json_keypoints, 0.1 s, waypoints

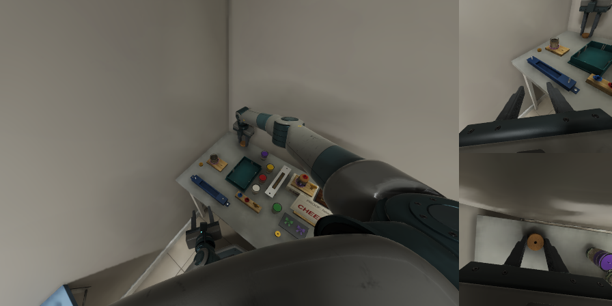R 766 -315 23, 6 -10 -99, -82 -58 1, 45. L 373 39 78, 81 0 -58, 0 -100 0, 60. Base. Camera 126 -22 815, 58 -18 -79, -29 -96 0
{"right": {"points": [758.2, -302.9, 142.1, 792.0, -296.0, 22.7, 739.4, -333.4, 23.1]}, "left": {"points": [275.3, 39.3, 148.3, 372.8, -1.2, 78.6, 372.8, 79.0, 78.2]}, "base": [0.0, 0.0, 0.000]}

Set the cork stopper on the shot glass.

{"right": {"points": [756.9, -302.4, 146.7, 787.5, -298.6, 27.6, 743.5, -330.7, 27.7]}, "left": {"points": [274.9, 39.7, 149.1, 372.5, -0.7, 79.3, 372.5, 79.5, 79.0]}, "base": [-0.1, 0.1, 0.000]}
